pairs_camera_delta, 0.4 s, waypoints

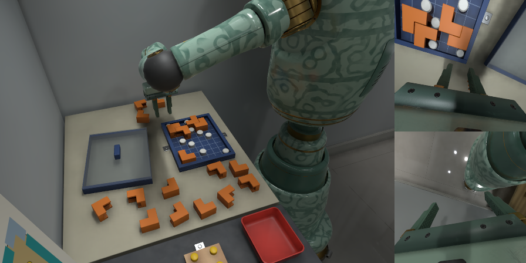R 480 -166 1325, 19 87 46, -65 46 -61, 110. L -124 -72 1023, 4 80 60, -91 27 -30, 37. Base. Camera 1410, 0 -77 -64

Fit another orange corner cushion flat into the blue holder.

R: position x=+0 y=+0 z=+0 | L: position x=-109 y=-43 z=+89 rotation rx=+3.1 ry=-4.4 rz=-1.4 | base forward=+0 left=+0 turn_left=+0.0
